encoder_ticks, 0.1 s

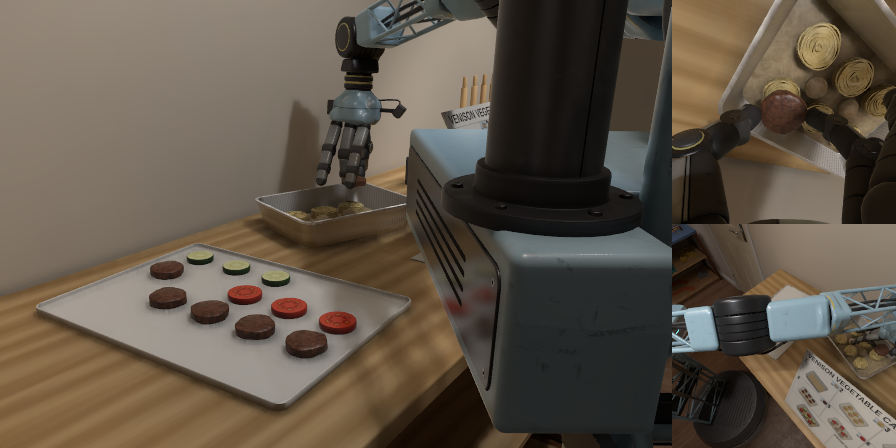R joints -3 81 45 34 -43 77 -132, 957 240 96, -6 3 -100, -93 37 7, 47, tips 0 -37 176, 30 108 169, 0 33 178, -30 109 169. Torso joints 643. Camera -340 304 398, 95 -2 -31, -2 -100 2
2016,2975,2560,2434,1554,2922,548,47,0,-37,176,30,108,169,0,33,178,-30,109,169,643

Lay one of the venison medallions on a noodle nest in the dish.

2017,2971,2558,2444,1551,2915,557,32,0,-34,175,30,109,169,0,28,177,-30,109,169,643
